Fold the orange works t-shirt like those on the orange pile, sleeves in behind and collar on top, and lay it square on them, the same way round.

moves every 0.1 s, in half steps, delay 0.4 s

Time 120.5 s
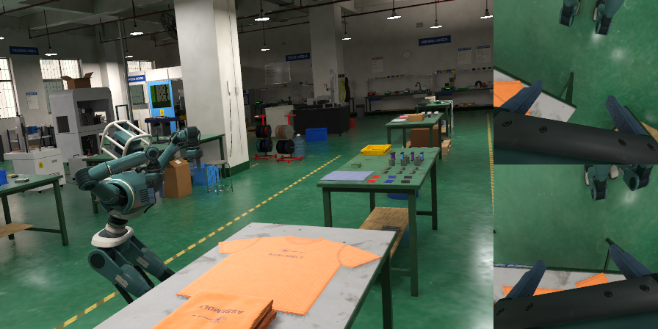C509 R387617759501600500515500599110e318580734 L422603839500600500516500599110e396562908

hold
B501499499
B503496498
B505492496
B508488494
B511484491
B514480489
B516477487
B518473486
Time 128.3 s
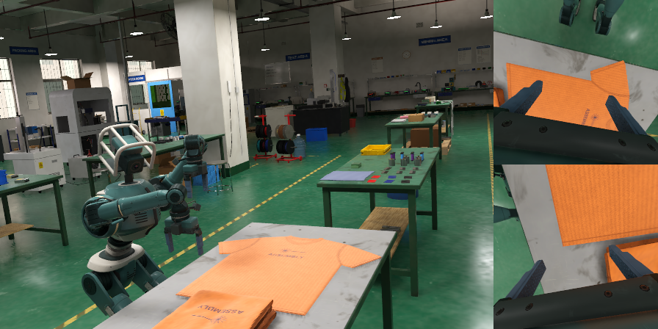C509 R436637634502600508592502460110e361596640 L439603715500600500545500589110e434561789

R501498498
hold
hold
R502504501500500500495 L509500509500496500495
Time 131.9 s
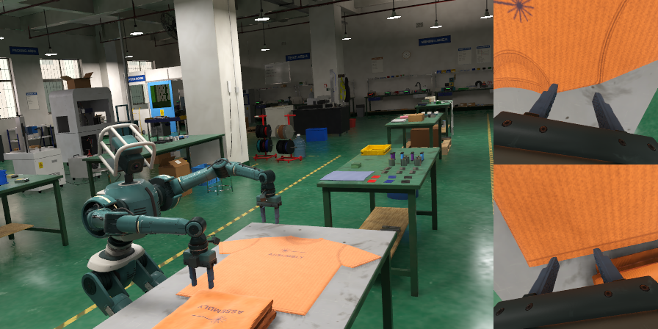C509 R448669628500600500589500455060e374607643 L515658766499600500415499552061e460595817

R501510498 L500534500
L500518500e500500496
Le500494496
hold
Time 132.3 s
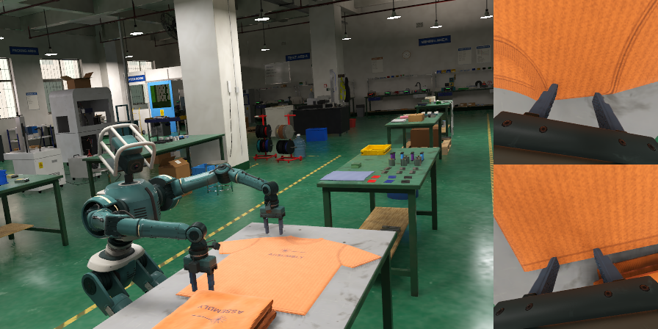C509 R448673627500600500589500455060e375609643 L517671767500600500411500545061e462602816

R500500500
hold
R500504500 L500502500
R500506500 L500506500
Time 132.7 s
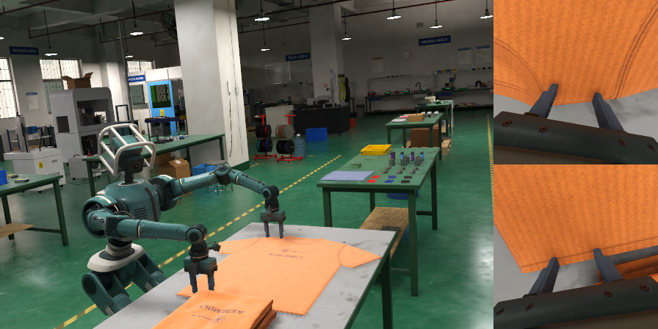C509 R448674627500600500589500455060e375610643 L517674767500600500411500545061e462603816

R500508500 L500508500
R500508500 L500508500
R500508500 L500508500
R500508500 L500508500
R500508500 L500510500
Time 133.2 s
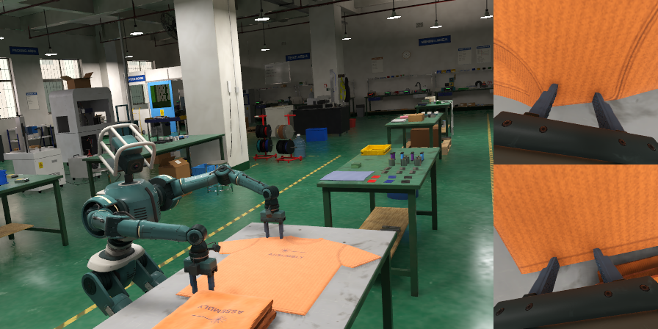C509 R448675627500600500589500455060e375610643 L517675767500600500411500545061e462603816

R500508500
R500508500 L500508500
R502508501
R502510501
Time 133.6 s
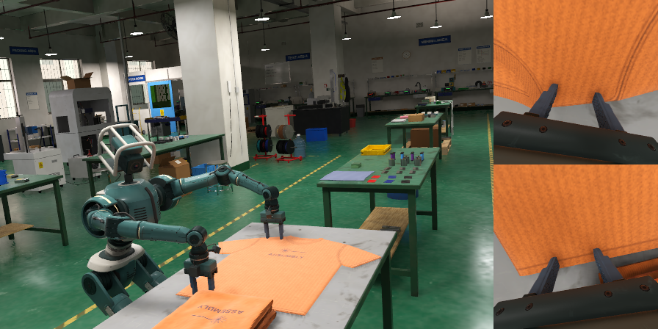C509 R448677627500600500589500455060e375611643 L517676767500600500411500545061e462604816

hold
hold
R500508500
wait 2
R500508500500500500495 L500510500502500501494
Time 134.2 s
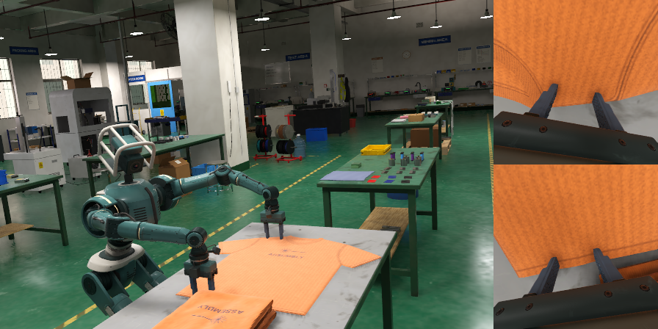C509 R448678627500600500589499455060e375612643 L517676767500600500411500545061e463604815

hold
L500508500
hold
R501508498500500500495 L500510500500500500495
hold
L499508502
hold
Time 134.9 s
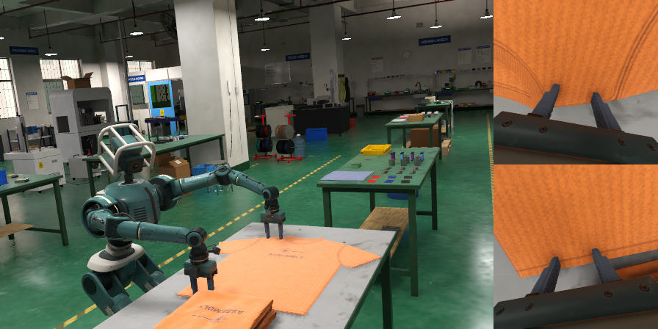C509 R448678627501600500589499455056e375611643 L517676767500600500411500545055e463604815

R501510498500502500494 L500508500502500501495
L500510500
R501508498
hold
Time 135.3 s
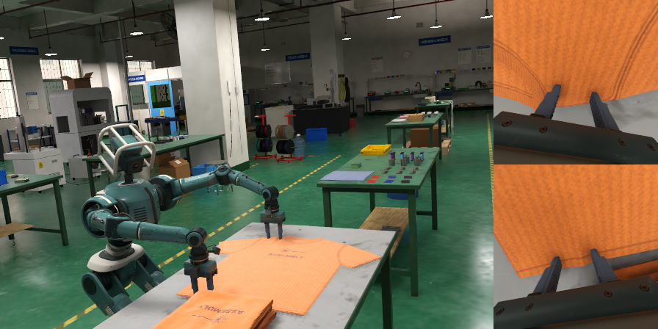C509 R448678627501600500589499455051e375611643 L517676767501600499411501545051e462604816

R501508498500500500496 L500508500500500500494
R500510500
hold
R501508498 L500510500
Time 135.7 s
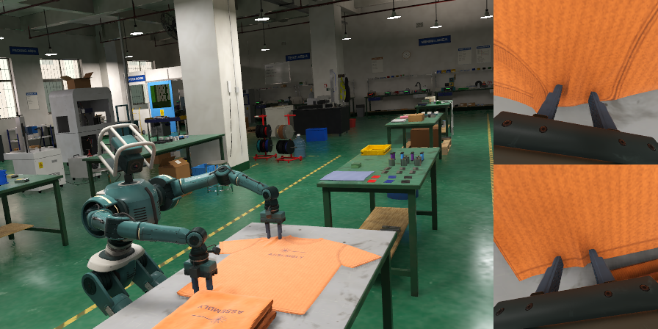C509 R448677627501600500589499455046e375611643 L517676767500600500411500545046e463604815

R501508498502500501494 L500510500502500501495
hold
hold
R500510500
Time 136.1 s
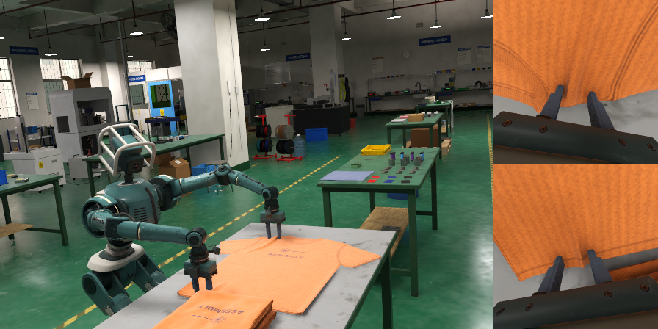C509 R448677627501600499589499455042e375611643 L517676767501600499411501545041e463604816

R500510500499500502495 L502510501500500500495
hold
R501508498500500500500
L499508502
R501510498500500500495 L499508502502500501494
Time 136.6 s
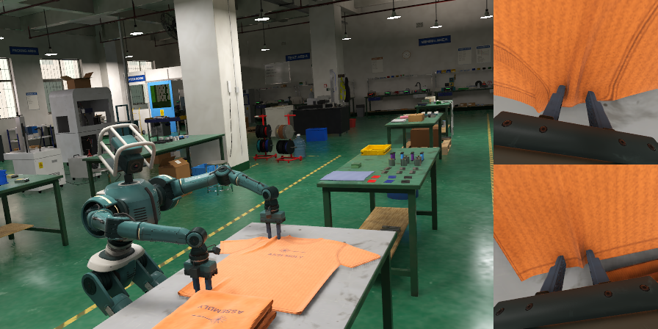C509 R448678627501600500589499455037e375612643 L517676767500600500411500545037e463604815

hold
L502510501
R500508500
R500508500500500500495 L502510501502500501495
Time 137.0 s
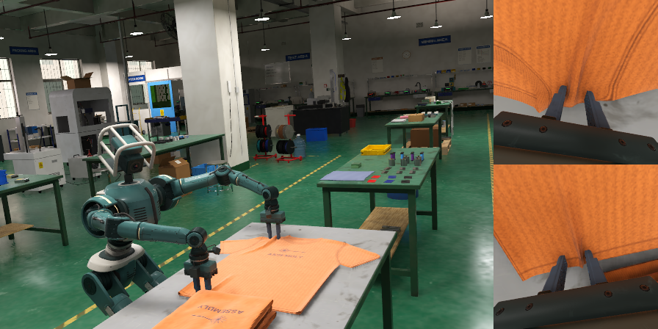C509 R448678627501600500589499455032e375612643 L517676767501600499411501545032e462604816

hold
R501510498
hold
R501508498499500502494 L499510502500500500495
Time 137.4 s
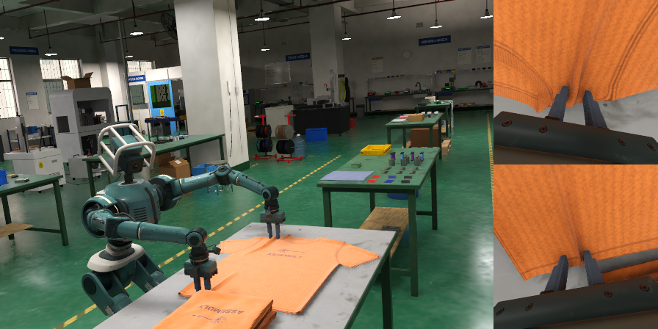C509 R448677627501600500589499455024e375612643 L517676767500600500411501545023e463604815

hold
hold
R499510497
R499510497502500501496 L501510503502500501495
hold
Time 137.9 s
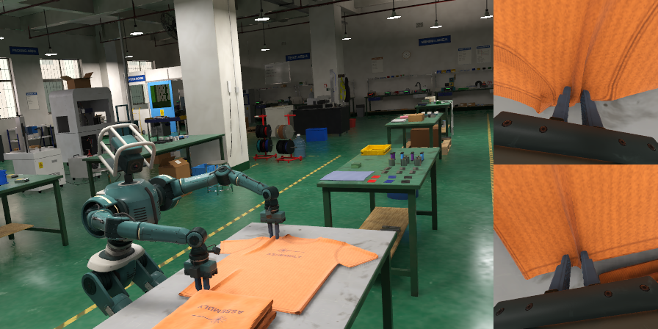C509 R448678627501600499589499455018e375612643 L517676766500600500411501545018e463604816

hold
hold
R500508500500500500495 L502508501502500501495
hold
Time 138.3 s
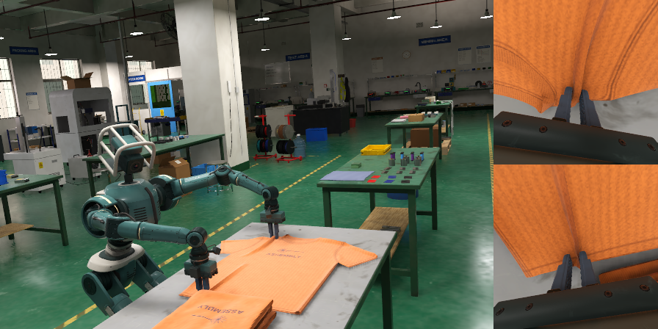C509 R448678627501600500589499455014e375612643 L517676767501600499411501545014e462604816

R498510499 L501510503
hold
R500510500499500502497 L502510501500500500497
hold
